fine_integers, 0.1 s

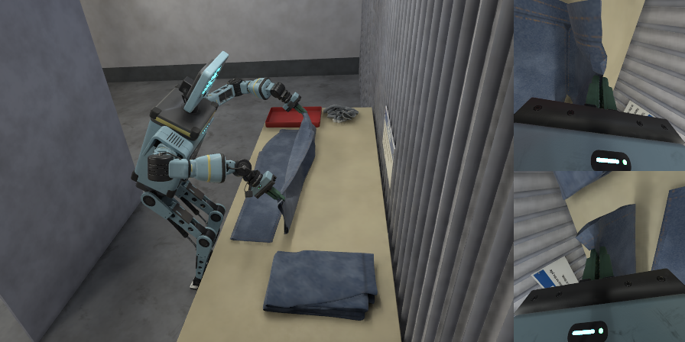R 628 -423 193, 72 0 -70, -70 0 -72, 4. L 636 443 176, 71 -1 -70, 70 -3 71, 4. Base. Camera 873 -1627 1127, -22 81 -54, 97 20 -10
62796,-42279,19276,-17511,17529,-7378,379,63605,44334,17592,17838,17263,7443,365,0,0,0

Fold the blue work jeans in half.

60920,-42276,18336,-17296,17337,-7553,123,61887,44330,17331,17580,17151,7715,68,4,-1,0
